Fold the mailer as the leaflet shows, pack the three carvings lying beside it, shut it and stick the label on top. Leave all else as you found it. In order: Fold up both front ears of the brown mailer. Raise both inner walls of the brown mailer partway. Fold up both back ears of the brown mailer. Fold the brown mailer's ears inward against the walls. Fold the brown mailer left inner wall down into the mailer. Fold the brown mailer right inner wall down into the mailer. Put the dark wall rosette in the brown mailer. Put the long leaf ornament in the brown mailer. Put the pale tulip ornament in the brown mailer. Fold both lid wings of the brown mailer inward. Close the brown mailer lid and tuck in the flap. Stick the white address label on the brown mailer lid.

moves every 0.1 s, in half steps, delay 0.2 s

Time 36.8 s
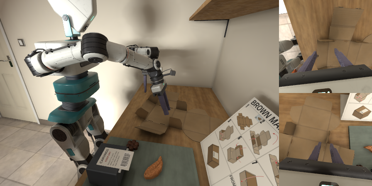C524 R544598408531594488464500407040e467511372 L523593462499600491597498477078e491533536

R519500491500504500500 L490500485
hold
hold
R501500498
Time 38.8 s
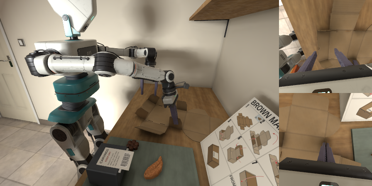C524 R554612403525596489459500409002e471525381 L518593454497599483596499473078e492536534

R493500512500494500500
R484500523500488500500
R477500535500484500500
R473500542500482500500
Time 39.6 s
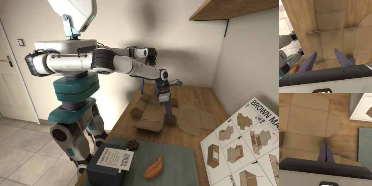C524 R548612412527596492473500404002e471521378 L518593454497599483596499473078e492535534

R494500510 L500542500
L500566500
L500574500
L501576498498500499500
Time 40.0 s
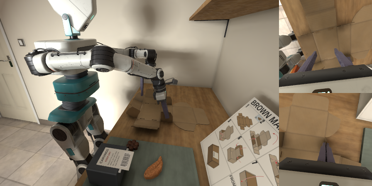C524 R544612417527596495481500402002e470520378 L518597454497599484596499473078e491537534

L501576498
L502570501
L500556500
L500540500
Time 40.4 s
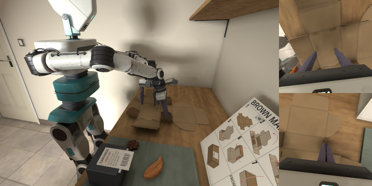C524 R544612417527596495481500402002e470520378 L518614454497599483596498473078e490545534

L500524500
hold
R500500500499498502500
L500524500499500497500
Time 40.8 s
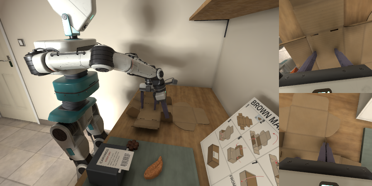C524 R544612417528596495481500402002e470520378 L518620454496598483596499473079e489548533

hold
R500500500499500502512
hold
hold
hold
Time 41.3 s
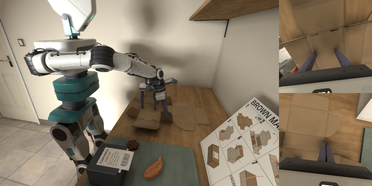C524 R544612417528596494481500402002e471520378 L518620454496599484596500473079e489548533

hold
hold
R513502498502500501500
R535502493502500504500
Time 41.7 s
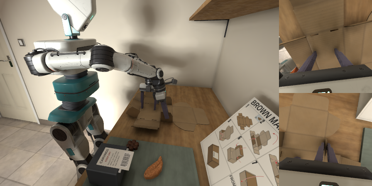C524 R544612417527596494481499402014e471520378 L518620454496599484596500473079e489549533

R554500488500500507500
R559500486500498507500
R551500488501498505500
R528500491
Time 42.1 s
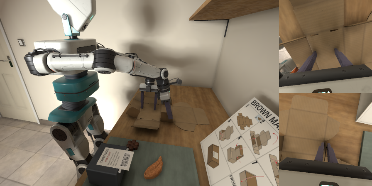C524 R550612415525597495481500402014e472524383 L518620454496599484596500473079e489548533

hold
R505502499
R505502499500500500486
hold
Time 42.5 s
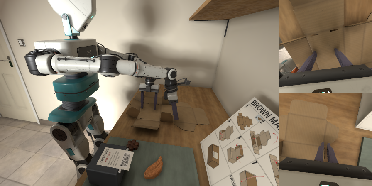C524 R556612414522597496482500402014e473530391 L518620454496599484596500473079e489548533

hold
hold
R500502500
R492504502
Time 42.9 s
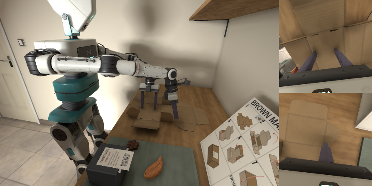C524 R556612414522597496482500402000e473530392 L518620454496599484596500473079e489549533

R485502502
R485494502499500497500
R486484501499500495500
R479478504499500495500
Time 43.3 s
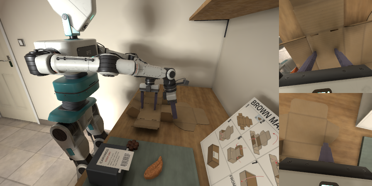C524 R554612415522597496482500402000e473528388 L518620454496599484596500473079e489549533

R474474505499500495500
R470474508499500495500
R464478509499500495500
R459484511500500496500
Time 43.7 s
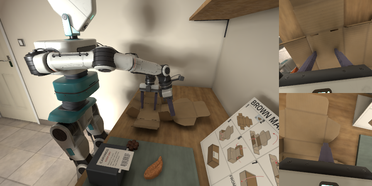C524 R551606415529596494482500402000e471520380 L518620454496599484596500473079e489548533

R454496510499500497500
R452502511499500497500
R449508512499500497500
R452514511499500497500
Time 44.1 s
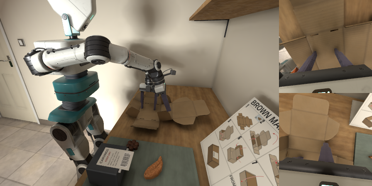C524 R544600416536593493482500402000e468511374 L518620454496599484596500472079e489548533

R454520510498500499500
R455524508498500499500e495488497
R458528508500500500500e497490501
R461532507500500500500
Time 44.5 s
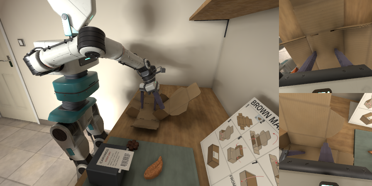C524 R536598419543590492482500402000e465505371 L518620454496599484596500472079e489549532

R466534506500500500500
R477534503
R487532499
R495530497
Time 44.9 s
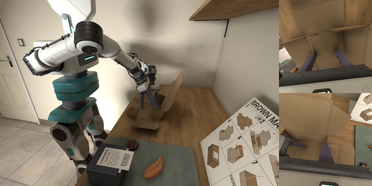C524 R527599421546588492482500402000e464502370 L518620454496599483596499472078e489549532

R499530497
hold
hold
hold
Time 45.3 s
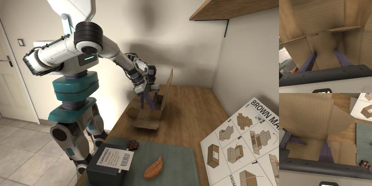C524 R524601422545589492482501402000e464502370 L518620454496599483596499473078e489549532

R503526495
R496532495
R492534498
R495530497
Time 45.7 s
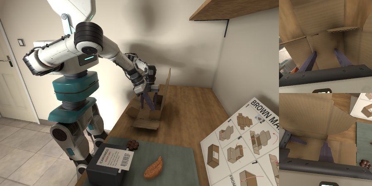C524 R523602422545589492482501402000e464502370 L518620454496599483596499473078e489549532

R498528496
hold
hold
L502516501
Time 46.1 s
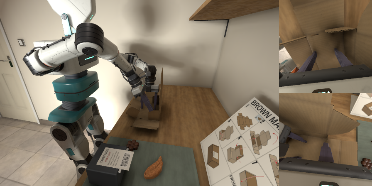C524 R521603422546588492482501402000e464503370 L518620454496599483596500473078e489549532

L502482501e503484511
L503440499e506466513
L504406498e508454510
L502402501
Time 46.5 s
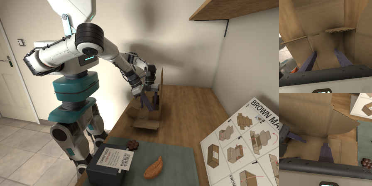C524 R521603422547588492482501402000e464503370 L518617454496599484596499473078e490547533

L493412512502498497500
L483426525503496490500
L468456546507494481500
L454484566509492473500
